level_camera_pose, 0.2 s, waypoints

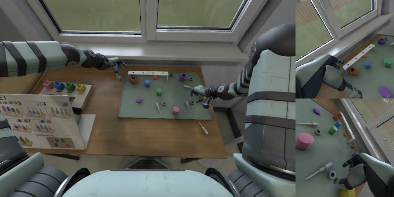R 271 577 369, 0 100 1, -48 -1 88, 24, tips 12 14 104, 13 65 105, 5 37 62, -8 34 55. L -131 451 449, 41 91 -7, -16 0 -99, 61, tips 12 11 103, 13 -89 104, 5 -36 63, -8 -33 56. Base. Head 0 57. Camera 1400, 0 84 54, 100 0 0
R568644342500600501452499588024t500500500i500500500m500500500r500500500 L467613362541591493484500401061t500500500i500500500m500500500r500500500 B500500500 E500500

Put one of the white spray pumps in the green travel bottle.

R568647342500600501452499588024i500499500 L467613362541591493484500401060i501501501m500500501 B500499500 E496499
